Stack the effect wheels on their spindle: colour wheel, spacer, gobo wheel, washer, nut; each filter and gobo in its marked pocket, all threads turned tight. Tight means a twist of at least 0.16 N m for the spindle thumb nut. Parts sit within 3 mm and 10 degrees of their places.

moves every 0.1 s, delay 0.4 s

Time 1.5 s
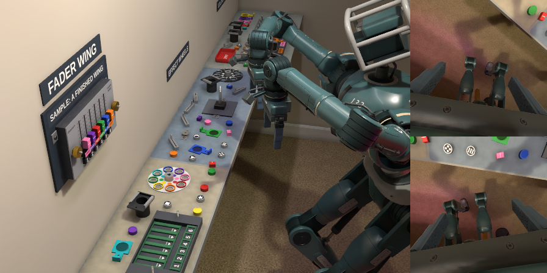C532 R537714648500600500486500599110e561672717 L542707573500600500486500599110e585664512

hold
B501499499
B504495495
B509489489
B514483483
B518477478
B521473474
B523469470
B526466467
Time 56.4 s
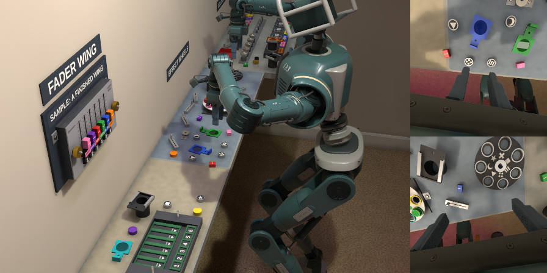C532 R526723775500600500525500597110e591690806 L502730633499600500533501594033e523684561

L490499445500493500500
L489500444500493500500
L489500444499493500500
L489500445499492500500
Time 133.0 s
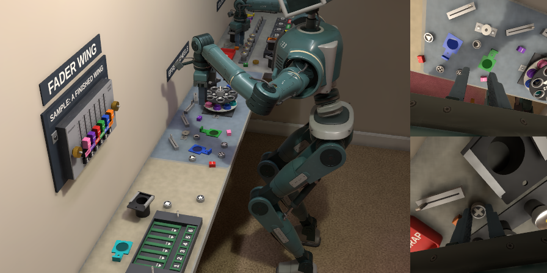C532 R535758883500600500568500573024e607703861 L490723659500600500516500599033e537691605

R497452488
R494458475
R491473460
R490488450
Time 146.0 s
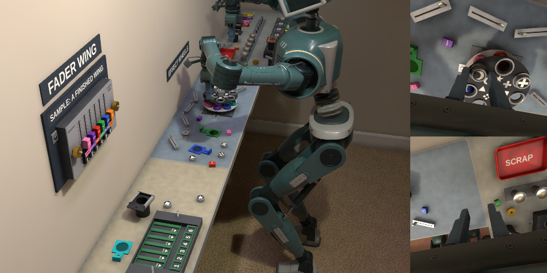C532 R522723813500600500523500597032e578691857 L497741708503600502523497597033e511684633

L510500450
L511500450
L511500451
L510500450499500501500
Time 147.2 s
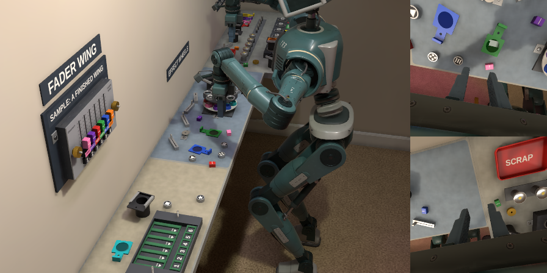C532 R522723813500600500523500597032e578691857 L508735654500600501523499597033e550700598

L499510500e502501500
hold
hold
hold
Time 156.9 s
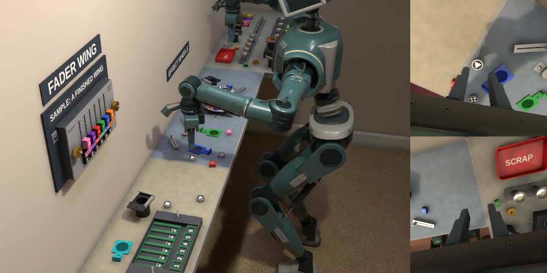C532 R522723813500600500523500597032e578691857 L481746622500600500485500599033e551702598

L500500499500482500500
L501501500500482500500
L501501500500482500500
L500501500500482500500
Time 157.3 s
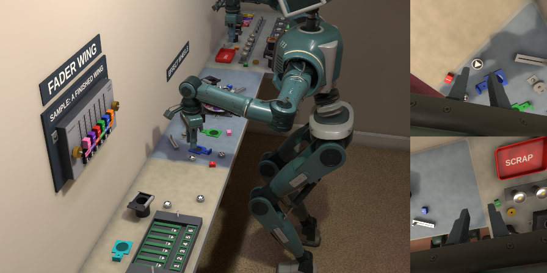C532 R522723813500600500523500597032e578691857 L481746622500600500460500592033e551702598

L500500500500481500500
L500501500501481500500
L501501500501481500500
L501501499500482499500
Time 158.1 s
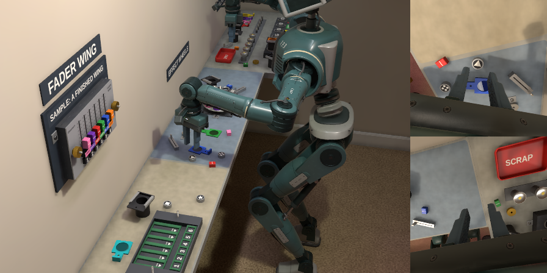C532 R522723813500600500523500597032e578691857 L482746622500600500418500558033e552703598

L500508500500486500500
L500515500500490500500
L500522500500495500500
L500526500500498500500
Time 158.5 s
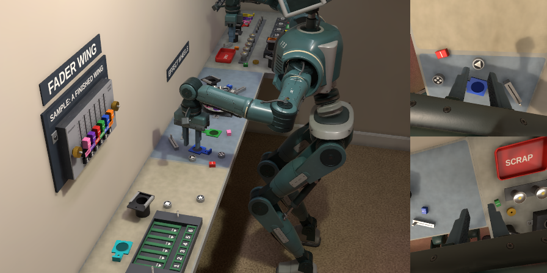C532 R522723813500600500523500597032e578691857 L482747622500600500406500535033e552703598

L500522500
L500515500
L500507500
hold
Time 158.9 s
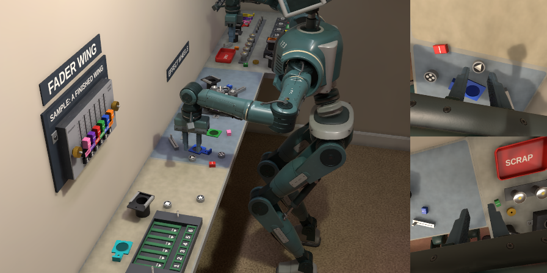C532 R522723813500600500523500597032e578691857 L482752622500600500403500523033e553703598

hold
L500500500500500500482
hold
hold
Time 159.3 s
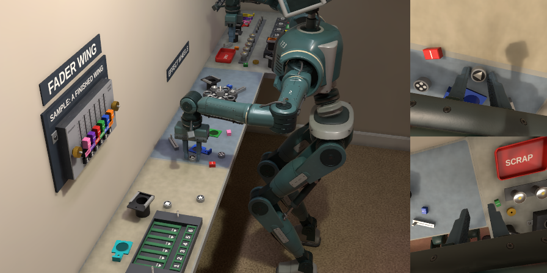C532 R522723813500600500523500597032e578691857 L482759621500600500403500523033e553704597

hold
hold
hold
hold
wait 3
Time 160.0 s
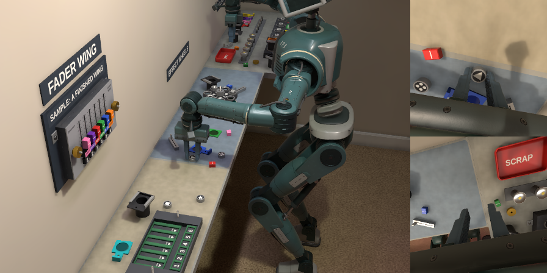C532 R522723813500600500523500597032e578691857 L482759621500600500403500523025e553704597

L500491500
L500480500
L500467500
L501457501
L503453509500501500500
L506457517500503500500
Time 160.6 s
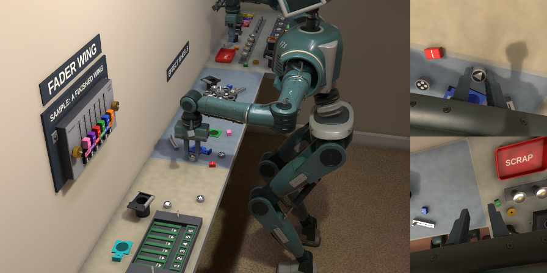C532 R522723813500600500523500597032e578691857 L482757621500600500403500523025e553703597

L507472522500508500500
L507486523500514499500
L508496528500518499500
L510499535500519500500
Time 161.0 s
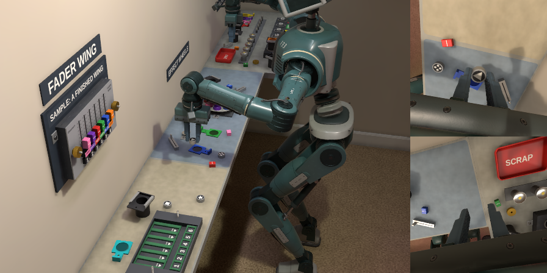C532 R522723813500600500523500597032e578691857 L483738625500600500403500524025e551702598

Re500500499 L512501539500519500500e492494503
L513501540500518500500
L513500540500518500500
L512500540500518499500
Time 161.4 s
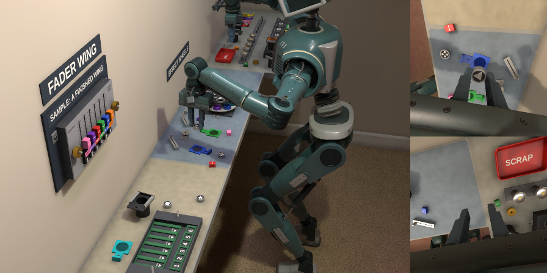C532 R522723813500600500523500597032e578691857 L486734635500600500410500543025e548701599

L512500540500518499500
L512500540501519500500
L512500540501519500500
L512500540500518500500e478488514
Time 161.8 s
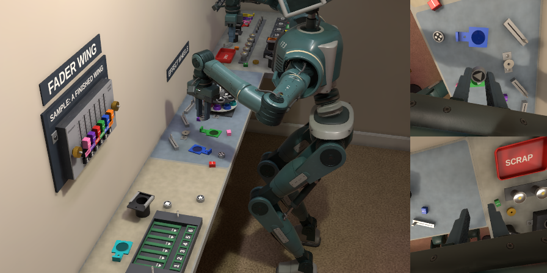C532 R522723813500600500523500597032e578691857 L491734651500600499424500565025e544698601

L512500540500518500500e477485517
L512500540500518500500e475487520
L512500540501518500500e475488522
L512500540500519500500e474490523
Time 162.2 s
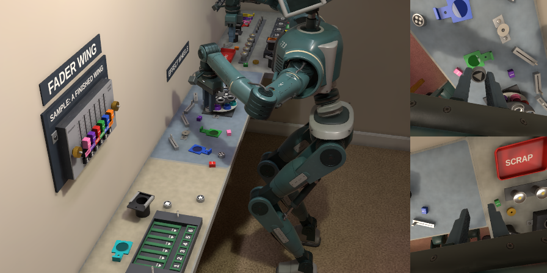C532 R522723813500600500523500597032e578691857 L496734668500600500444500583025e536695605

L512500540500519500500e473490528
L512501539500518499500e474492529
L510502534501516499500e479493526
L508504526501513500500e485495521
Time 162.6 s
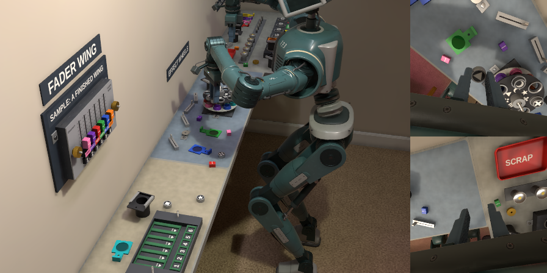C532 R522723813500600500523500597032e578691857 L502734687500600499471500596025e523688616

L505510516501508500500
L502514508500503500500
L500510503
hold
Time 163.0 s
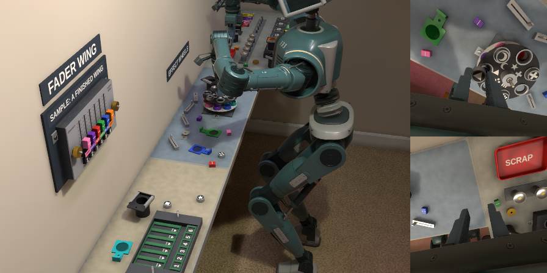C532 R522723813500600500523500597032e578691857 L506735701500600500494500600025e514685627

hold
hold
L500505499
L500509498
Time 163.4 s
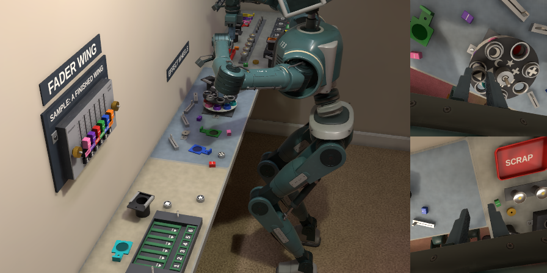C532 R522723813500600500523500597032e578691857 L507739703500600500497500600025e512687629

L500510499501500500500
L500509500502500500500
L499508500502500500500
L499506500502500500500
L500504500502500500500
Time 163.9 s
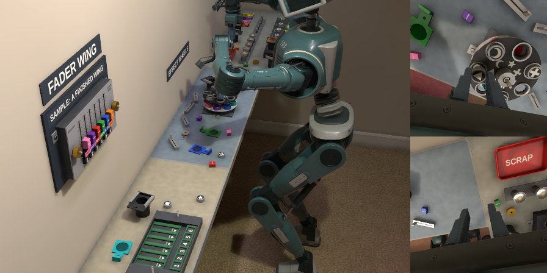C532 R522723813500600500523500597032e578691857 L507741703500600500497500600025e512687628

hold
L500501500
hold
hold
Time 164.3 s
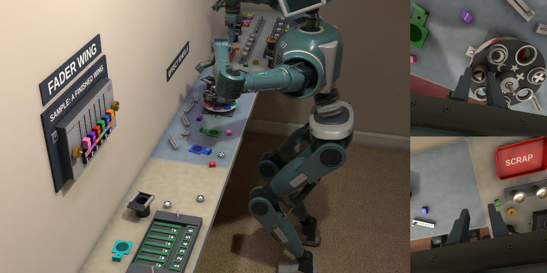C532 R522723813500600500523500597032e578691857 L507744703500600503497497600025e513690627

L500500500
L500500500500500500510
L500500500500500500508
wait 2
L500498500
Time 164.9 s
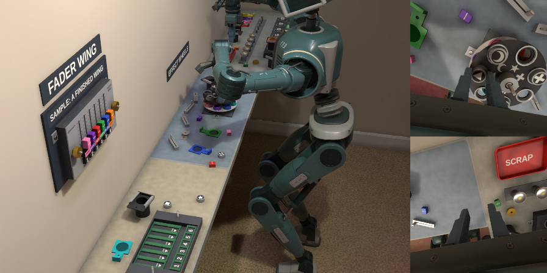C532 R522723813500600500523500597032e578691857 L507744703500600504497496600025e513690626

L500491500
L500483498
L500478487
L501477474499500500500
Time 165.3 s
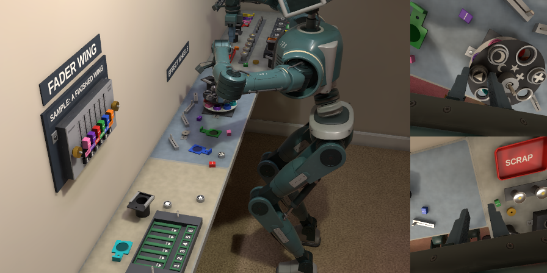C532 R522723813500600500523500597032e578691857 L507744703500600504497496600033e513690626

L501485461
L501494453e536509463
L500500448e541513464
L501500448499500500500
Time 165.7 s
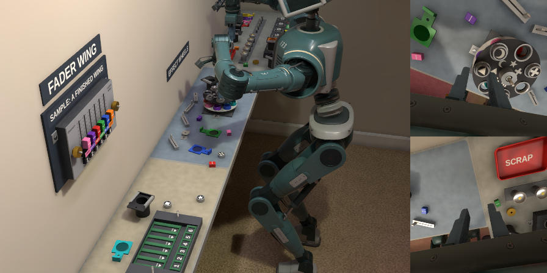C532 R522723813500600500523500597032e578691857 L507737700500600504497496600033e515688625

L501501448
L500500448
L500500448499500500500
L500500449
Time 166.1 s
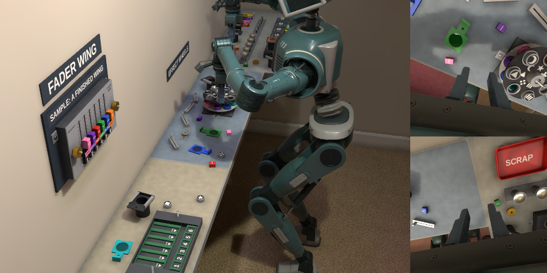C532 R522723813500600500523500597032e578691857 L507734677500600503497497600033e533693607

L500500448
L500500448498500500500
L500502449
L500505450e528513497
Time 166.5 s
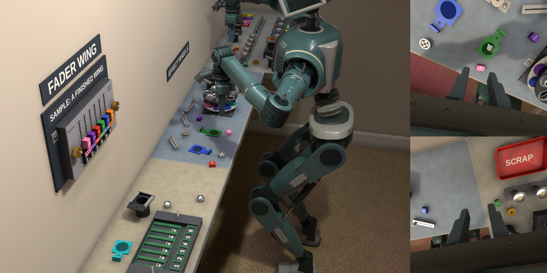C532 R522723813500600500523500597032e578691857 L507734658500600502497498600033e547699600

L500516459e526514498
L500526470
L499527485
L499520495
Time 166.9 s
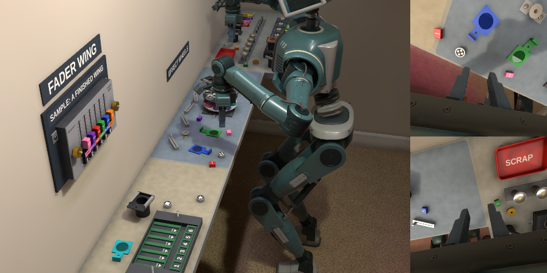C532 R522723813500600500523500597032e578691857 L507735634500600501497499600033e566707595

L500511500
hold
L500500500
hold
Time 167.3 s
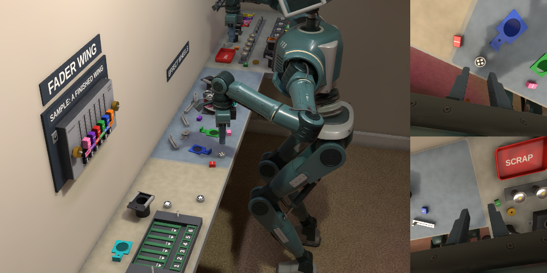C532 R522723813500600500523500597032e578691857 L507744626500600500497500600033e572709595

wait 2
L500500500500497500500
L500500500500494500500
L500500500500489500500
L500500501500485500500
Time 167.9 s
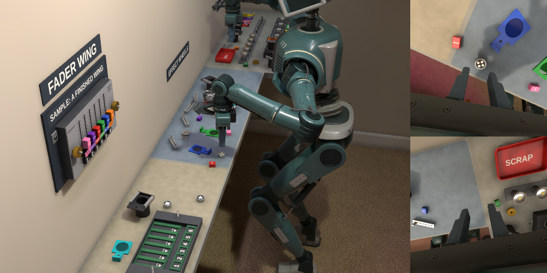C532 R522723813500600500523500597032e578691857 L507746626500600500497500600033e573709595

L500501501500483500500
L500501501500482500500
L500500500500481500500
L500500500500481500500e500503500
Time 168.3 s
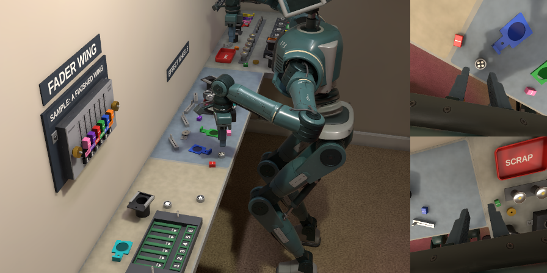C532 R522723813500600500523500597032e578691857 L507746626500600500482500598033e573709595

L500501501500482500500
L500501501500482500500
L500500500500482500500
L500500500500482500500
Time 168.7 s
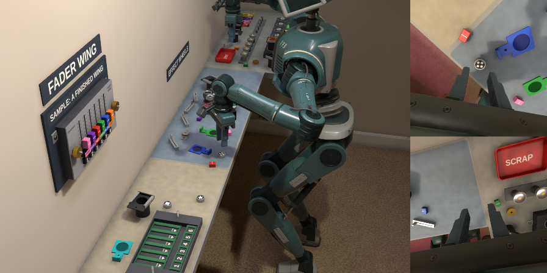C532 R522723813500600500523500597032e578691857 L507746626500600500457500590033e573709595

L500501500500481500500
L500501501500481500500
L500500501500482500500
L500500501500482500500
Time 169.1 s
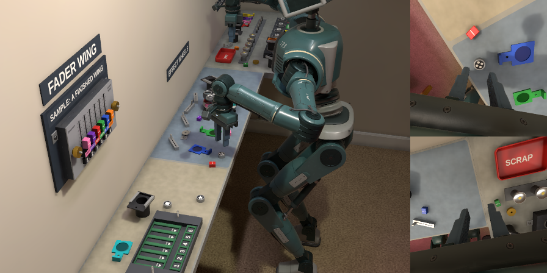C532 R522723813500600500523500597032e578691857 L507746626500600500437500578033e573709595

L500501501501482500500
L500501500501482500500e499503501
L500501500500482500500
L500502500500483500500
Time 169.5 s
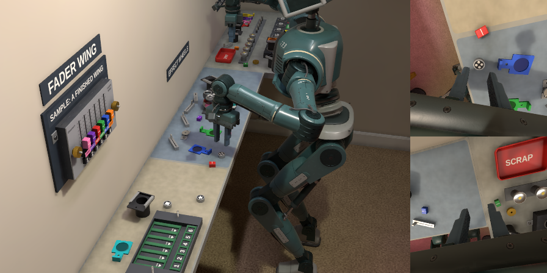C532 R522723813500600500523500597032e578691857 L507746626500600499419500558033e573709595

L500509501500486499500
L500515501500489500500
L500522500
L500525500500498500500
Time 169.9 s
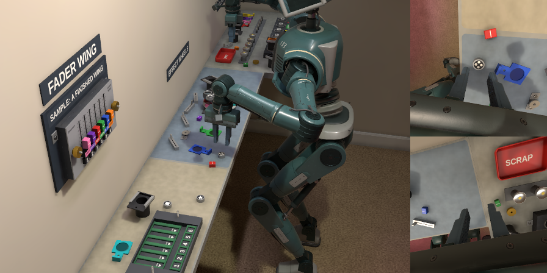C532 R522723813500600500523500597032e578691857 L507747627500600500405500533033e573709595

L500521500
L500515500
L500507500
hold
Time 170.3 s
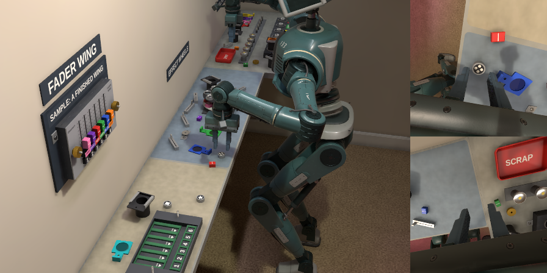C532 R522723813500600500523500597032e578691857 L507754627500600500403500523033e574709595

L500500500
L500500500500500500483
hold
hold
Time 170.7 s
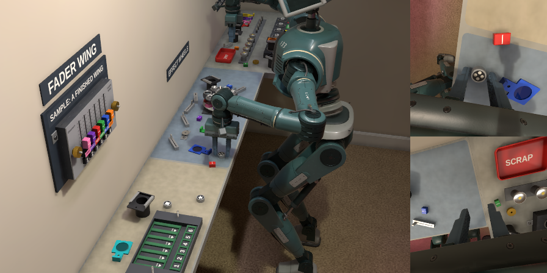C532 R522723813500600500523500597032e578691857 L507759627500600500403500523033e574709595

hold
hold
hold
hold
hold
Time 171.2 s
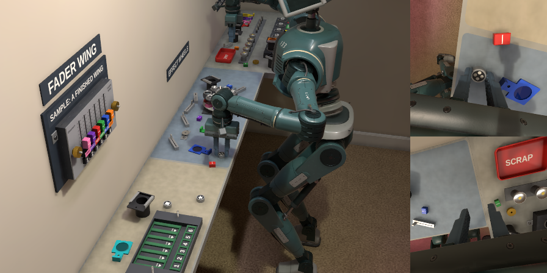C532 R522723813500600500523500597032e578691857 L507759627500600500403500523025e574709595

L500491500
L500481500e498504500
L500467500
L500457501
L502453509500501500500
L503458518500503500500
L503472521500508500500
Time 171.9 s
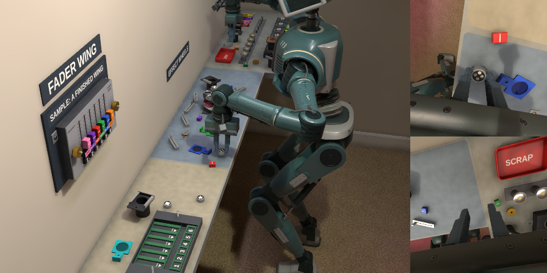C532 R522723813500600500523500597032e578691857 L507754627500600500403500523025e574709595

L503487522500514499500
L503496528500518499500
L504499535500519500500
L505500539500519500500
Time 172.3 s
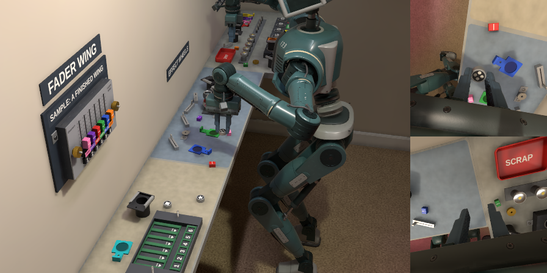C532 R522723813500600500523500597032e578691857 L508736632499600500403499526025e569708595

L505501540500518500500
L504501539500518500500
L504500539500518500500
L505500540501519500500
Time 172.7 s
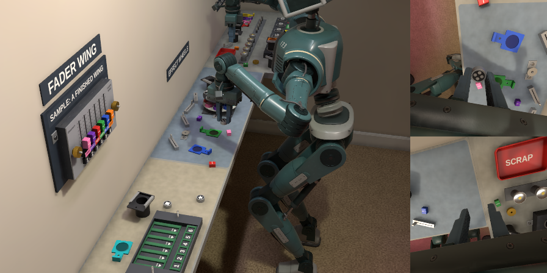C532 R522723813500600500523500597032e578691857 L510734646500600500415500552025e559704596

L505500540501518500500e468484515
L505500539500518500500
L504499539500518500500
L504500539500519499500
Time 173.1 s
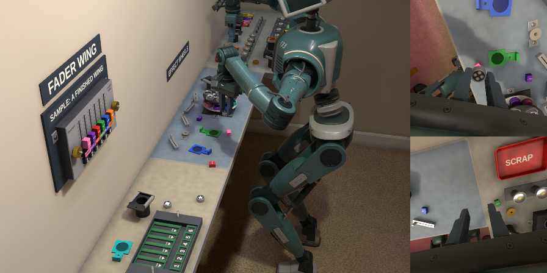C532 R522723813500600500523500597032e578691857 L511734661500600499429500570025e550701599

L504500539500518499500
L505500539501518500500
L505500540501518500500e469485531
L505500540500519500500e469485534
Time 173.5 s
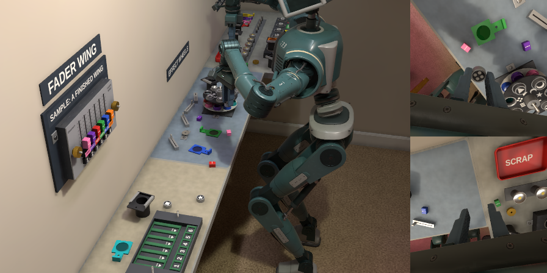C532 R522723813500600500523500597032e578691857 L513734679500600499453501588025e532692608

L504501538500518500500e472487536
L503503533501516500500
L502506526501513500500
L501510516500508500500
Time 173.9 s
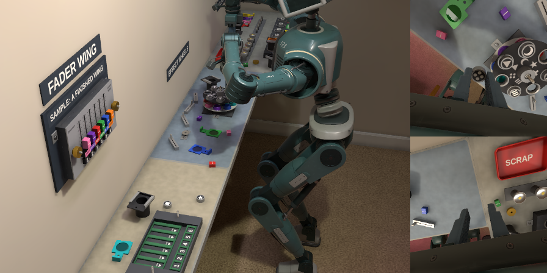C532 R522723812500600500523500597032e578691857 L515734694500600500474500597025e521688618

L501513508
L501510503
hold
hold
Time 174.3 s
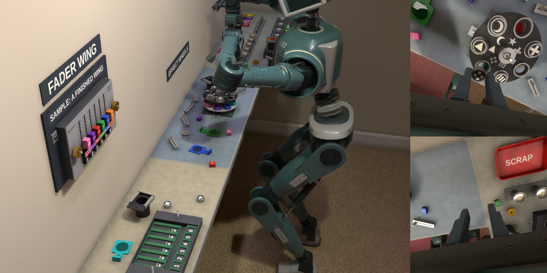C532 R522723813500600500523500597032e578691857 L517736707500600500497500600025e510685633

hold
L499504499
L499509500
L500510500501500501500
L500509500
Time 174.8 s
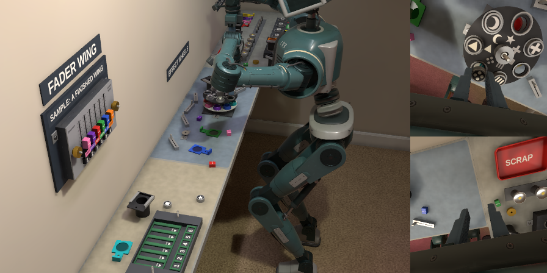C532 R522723813500600500523500597032e578691857 L517739708500600500497500600025e509686634

L500507500502500502500
L500506500502500502500
L500504500
hold
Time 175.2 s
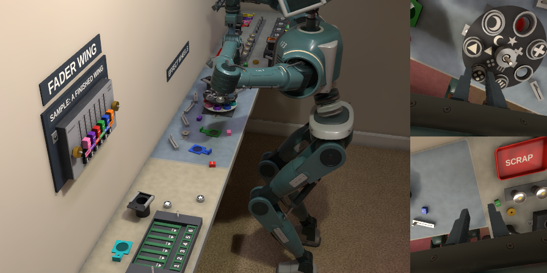C532 R522723813500600500523500597032e578691857 L517742708499600500497500600025e509688634

hold
L500501500
L500500500500500500510
L500500500500500500508
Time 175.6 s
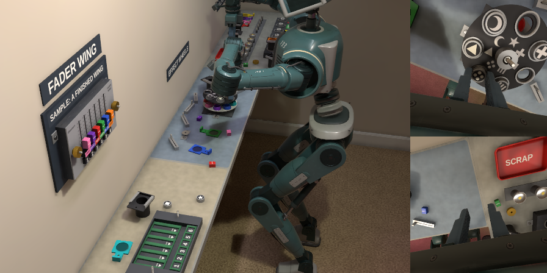C532 R522723813500600500523500597032e578691857 L517744708497600503497497600025e510689632

hold
hold
L500498500
L500491500
L500483498
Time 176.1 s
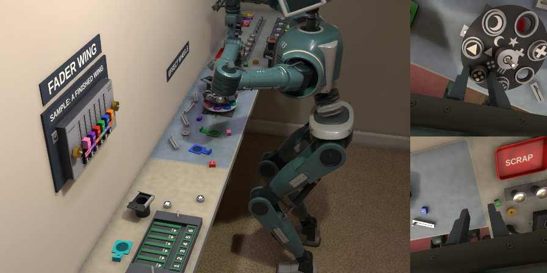C532 R522723813500600500523500597032e578691857 L517744708497600503497497600033e510689632

L498477489500498500500
L496477476499495500500
L493485462500492500500e528502465
L492494452500490499500e537509457
L490499447500489499500
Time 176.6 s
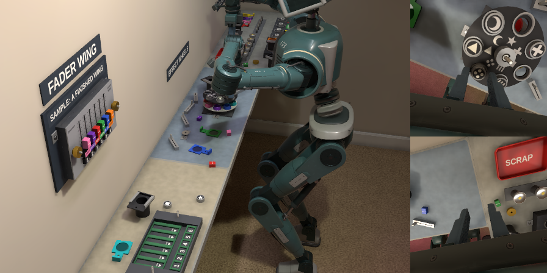C532 R522723813500600500523500597032e578691857 L517739707497600503497497600033e511687630

L491501447500489500500
L491501448500489500500
L490500447499489500500
L490500447499489499500
